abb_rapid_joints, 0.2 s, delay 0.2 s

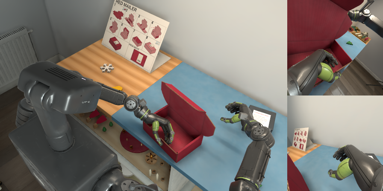R joints 62 43 -54 63 119 -46 -9, 647 -201 1015, 0 76 -65, 95 19 24, 45, tips 15 17 125, 21 77 126, 4 77 125, -13 77 122, -28 79 109. L joints 63 36 -89 98 104 -22 32, 421 -63 914, -46 -73 -51, -87 48 10, 23, tips 16 -25 125, 21 -64 125, 4 -64 125, -12 -65 121, -28 -65 109. Torso joints 438. Base. Camera -141 -454 1893, 51 47 -72, 68 -74 0
T_ROB_R: MoveAbsJ [62.0,43.3,-54.0,63.4,118.6,-46.2,-8.5], vmax, fine, tool0;
T_ROB_R: g_MoveTo 44.7;
T_ROB_R: Set_thumb [15.4,16.8,124.5];
T_ROB_R: Set_index [21.1,76.5,125.5];
T_ROB_R: Set_middle [4.3,76.6,125.5];
T_ROB_R: Set_ring [-12.7,77.3,122.1];
T_ROB_R: Set_little [-27.8,79.3,109.0];
T_ROB_L: MoveAbsJ [63.4,35.5,-89.0,98.2,104.0,-22.0,32.0], vmax, fine, tool0;
T_ROB_L: g_MoveTo 23.4;
T_ROB_L: Set_thumb [16.3,-25.2,124.7];
T_ROB_L: Set_index [21.1,-63.7,125.4];
T_ROB_L: Set_middle [3.9,-63.6,125.5];
T_ROB_L: Set_ring [-12.2,-64.5,121.5];
T_ROB_L: Set_little [-27.5,-64.9,109.1];
Set_torso [438.1];
Set_base [0.0,0.0,0.0];

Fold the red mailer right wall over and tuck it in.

T_ROB_R: MoveAbsJ [62.0,43.1,-54.0,63.2,118.6,-46.3,-8.6], vmax, fine, tool0;
T_ROB_R: g_MoveTo 45.0;
T_ROB_R: Set_thumb [16.1,16.5,124.6];
T_ROB_R: Set_index [21.1,76.2,125.2];
T_ROB_R: Set_middle [4.3,76.7,125.5];
T_ROB_R: Set_ring [-12.7,77.2,122.1];
T_ROB_R: Set_little [-27.9,79.3,108.9];
T_ROB_L: MoveAbsJ [63.1,35.5,-89.0,98.0,103.9,-22.0,31.9], vmax, fine, tool0;
T_ROB_L: g_MoveTo 17.6;
T_ROB_L: Set_thumb [15.2,-23.5,124.5];
T_ROB_L: Set_index [21.1,-55.8,125.5];
T_ROB_L: Set_middle [3.9,-54.6,125.5];
T_ROB_L: Set_ring [-12.2,-56.5,121.5];
T_ROB_L: Set_little [-27.5,-56.9,109.1];
